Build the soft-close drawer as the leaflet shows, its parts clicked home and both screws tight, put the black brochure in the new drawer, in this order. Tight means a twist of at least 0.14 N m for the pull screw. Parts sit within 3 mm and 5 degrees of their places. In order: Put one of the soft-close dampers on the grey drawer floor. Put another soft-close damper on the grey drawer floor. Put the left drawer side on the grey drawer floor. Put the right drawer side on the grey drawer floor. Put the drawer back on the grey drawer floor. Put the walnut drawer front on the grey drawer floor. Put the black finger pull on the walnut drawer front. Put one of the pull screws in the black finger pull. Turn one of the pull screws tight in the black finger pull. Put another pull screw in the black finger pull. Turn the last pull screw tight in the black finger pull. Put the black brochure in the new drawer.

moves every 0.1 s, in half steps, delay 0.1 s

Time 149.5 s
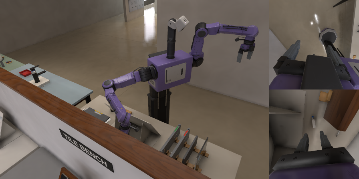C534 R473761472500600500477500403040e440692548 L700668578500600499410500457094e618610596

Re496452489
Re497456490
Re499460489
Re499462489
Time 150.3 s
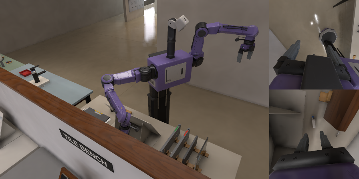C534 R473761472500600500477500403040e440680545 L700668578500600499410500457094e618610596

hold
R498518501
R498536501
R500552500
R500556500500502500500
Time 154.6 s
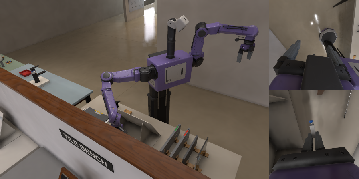C534 R453769481501600500443500418013e438680556 L700668579500600499410500457094e618610596

R485500465501546502500
R513500440501546502500
R537500418500546500500
R549498407498544501500
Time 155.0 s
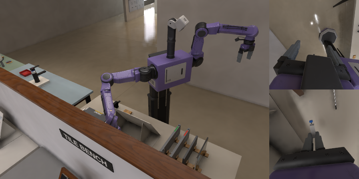C534 R453769472500600501422500438013e439681548 L700668578500600499410500457094e618610596

R549498416498536501500
R539498435498526501500
R524500464498516501500
hold
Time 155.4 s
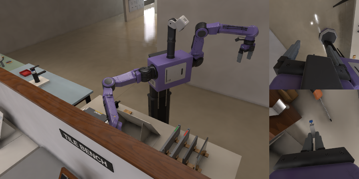C534 R460769459500600500412500453013e443682535 L701668578500600500410500457094e618610596

hold
hold
hold
hold
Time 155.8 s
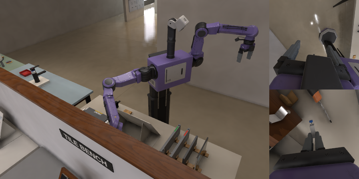C534 R460769459499600500411499454013e444682535 L700668578500600499410500457094e618610596

B500500493
B500500480
R498500501 B500500464
R497500502 L496498498 B500500450
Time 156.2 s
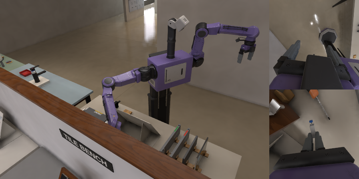C534 R453769464499600500409499459013e440682541 L699668571500600499408500462094e618610593

R494500501 B500500439
B500500431
R498500501 L499500498 B500500426
B500500423
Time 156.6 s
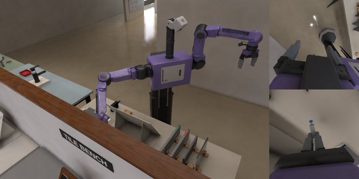C534 R427769487499600500403499477013e430682565 L689668545500600500402500480094e614610582

B500500424
B500500428
B500500435
B500500444
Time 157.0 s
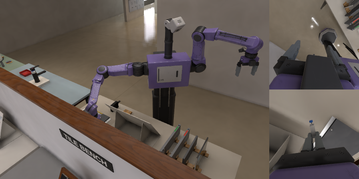C534 R405769517500600500400500498013e424682593 L673668519500600500400500501094e608610571

B500500456
L503500502 B500500470
R504498498 B500500485
R503498495 L505500503
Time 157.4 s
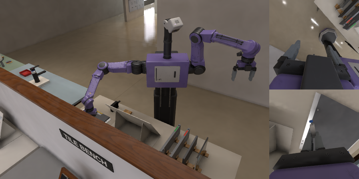C534 R397769532500600500400500507013e423682606 L664668508500600500401500511094e604610566

hold
hold
hold
L500500500
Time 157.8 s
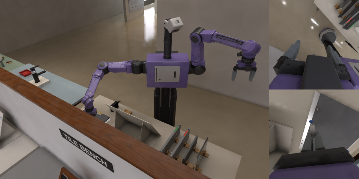C534 R398769532499600500400499507013e423682605 L665668508500600500401500511094e604610567

hold
hold
R520502514500512500500
R541506533500528500500
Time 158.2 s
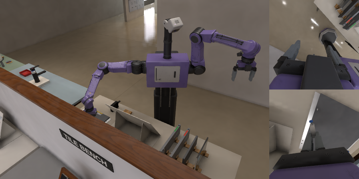C534 R398769532499600500400499509013e423682606 L665668508500600500401500510094e604610567

R568512555500546500500
R583514568500556500500
R591516570501558498500
R585516565499554497500
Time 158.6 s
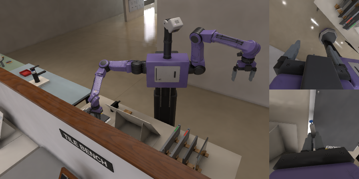C534 R412771543499600500408499539013e426683618 L665668509500600500401500510094e604610567

R565522548499542497500
R541526533501530498500
R522536517
R511540509500508500500
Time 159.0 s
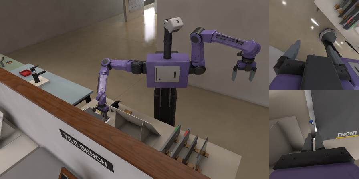C534 R421776550500600500418500558013e428683624 L665668509500600500401500510094e604610567

R503530502
hold
R500502500500500500500
hold
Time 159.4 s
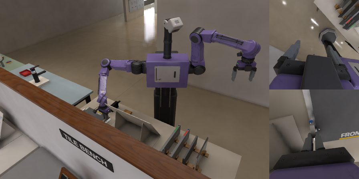C534 R422780550500600500419500559013e428684623 L665668508500600500401500510094e604610567

hold
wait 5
R501502505500498500500
R502504508500496500500
R502512508
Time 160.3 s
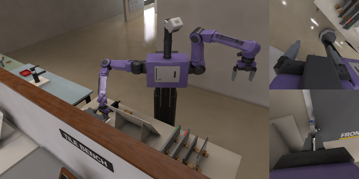C534 R422780550500600500419500558013e428684624 L665668508500600500401500510094e604610567

R501516505
R499514502
hold
R500502500
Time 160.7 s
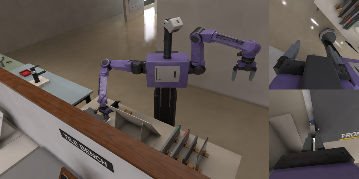C534 R422782551500600500418500557013e428684623 L665668508500600500401500510094e604610567

hold
hold
hold
R500510500
R501522498
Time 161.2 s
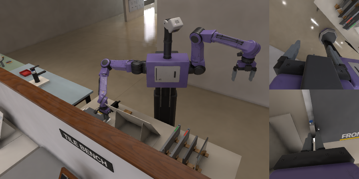C534 R422782551500600500418500557013e428684623 L665668509500600500401500510094e604610567

R501530498
R500530500
R500522500
hold
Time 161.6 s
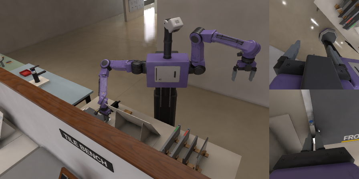C534 R422785551499600500418500557013e427684621 L665668509500600499401500511094e604610566

hold
hold
hold
R500508500
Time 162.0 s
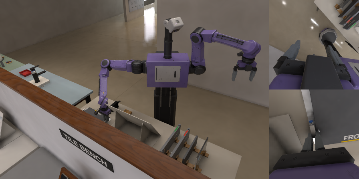C534 R422785551499600500418500557013e427684621 L666668509500600499401500511094e604610566

R500496500500500500500
R500494500
hold
hold
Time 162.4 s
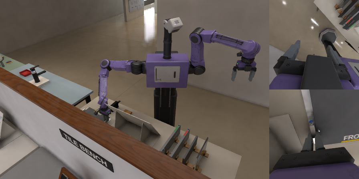C534 R422785551499600500418500557013e427684622 L665668508500600500401500510094e604610567

hold
hold
hold
R500496500500500500511
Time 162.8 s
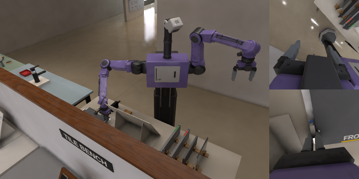C534 R422785551500600500418500557013e427684622 L665668508500600500401500510094e604610567

hold
hold
hold
hold
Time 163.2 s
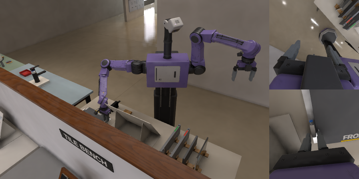C534 R422784551500600500418500557024e427684622 L665668509500600500401500510094e604610567

R500500500
hold
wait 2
R498480499
R493456496
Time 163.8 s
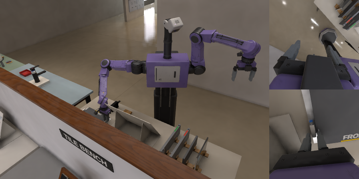C534 R422784551500600500418500557024e428684622 L665668508500600500401500511094e604610567

R476430489500502500500
R460414482500506500520
R447404476500508500500
R440402472502508501500e495484493
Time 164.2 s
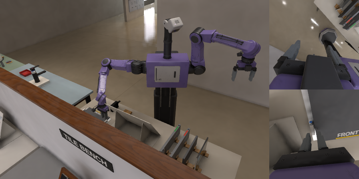C534 R417772549499600499419500559038e429683626 L665668509500600500401500510094e604610567

R437402469502508501500
R438402467502508501500
R447408463500510500500
R458416460500510500500
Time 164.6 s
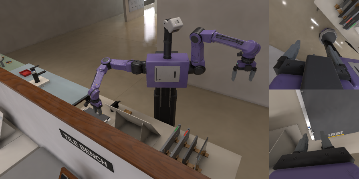C534 R406754544499600500422499563044e428681623 L665668508500600500401500510094e604610567

R475428451500510500500
R489440443500508500500
R506454432500508500500
R519464426500510500500
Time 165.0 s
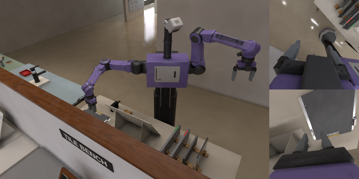C534 R402741535499600500426500567044e425680614 L665668509500600499401500510094e604610567

R537476420500510500500
R547486418500510500500
R545494429500508500500
R536498445500506500500
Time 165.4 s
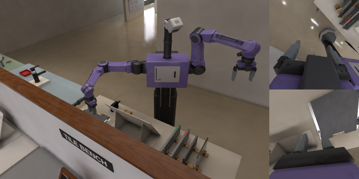C534 R408737520500600500430500572044e423680602 L665668508500600500401500510094e604610567

R522500469
hold
hold
hold
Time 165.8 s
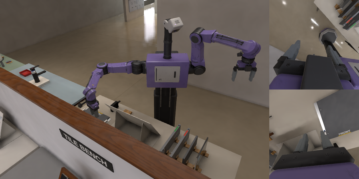C534 R412737515500600500432500573044e423680598 L665668508500600500401500511094e604610567

hold
hold
B500500506
B500500517
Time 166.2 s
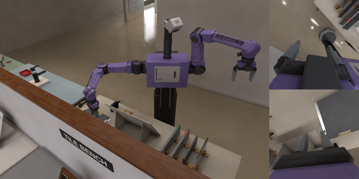C534 R412737514500600500431500573044e423680598 L665668509500600500401500510094e604610567

B500500531
R504498498 L503500502 B500500544
R505498496 B500500554
B500500563
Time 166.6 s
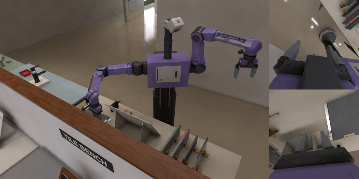C534 R424737498500600500423500564044e424680582 L676668522500600500400500499094e609610572

L503500502 B500500570
R501500498 B500500576
B500500580
B500500581
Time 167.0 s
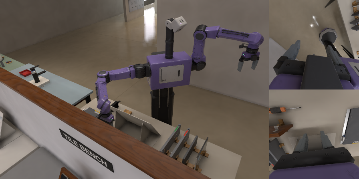C534 R450737472500600500412500547044e433680554 L691668549500600500403500477094e615610584

B500500580
B500500576
B500500571
B500500563
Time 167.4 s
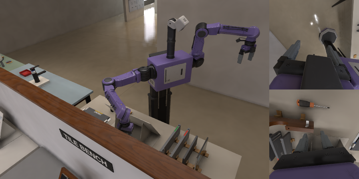C534 R483737451500600500403500526044e448680527 L701668580500600499410500456094e619610597

R498500501 B500500554
L499500498 B500500544
R496500502 B500500532
B500500520
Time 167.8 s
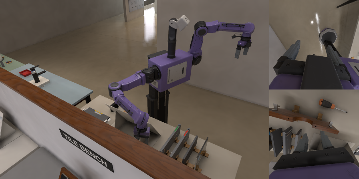C534 R505737443500600500401500513044e459680513 L703668599500600499417500445094e619610605

hold
R496500499 L497500497
hold
R498500501 L499500498
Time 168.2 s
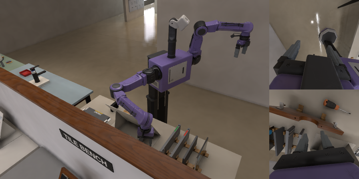C534 R506737442500600500401500511044e460680512 L703668601500600499417500444094e619610606

hold
hold
hold
hold
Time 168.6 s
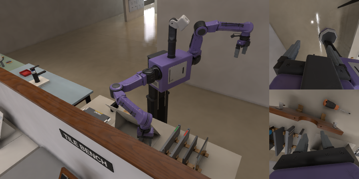C534 R506737442500600500401500512044e460680513 L703668601500600500417500444094e619610606

R524500502500508500500
R553500504500516500500
R589500506500526500500
R611500506500532500500
R626500507500538500500
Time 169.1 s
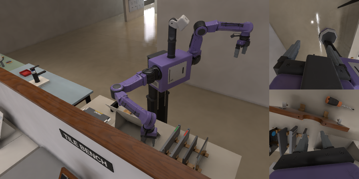C534 R516737443500600500403500522044e465680507 L703668601500600499417500444094e619610606

R629504509500538500500
R623522511500538500500
R612542510499536498500
R592562507499532498500
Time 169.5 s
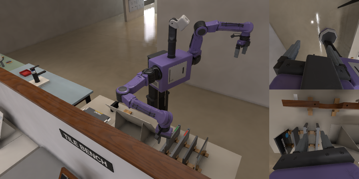C534 R539739444499600500411499545044e477680497 L703668601500600500417500444094e619610606

R570572504499526498500
R542572504499516498500
R520562503499508498500
R504538501
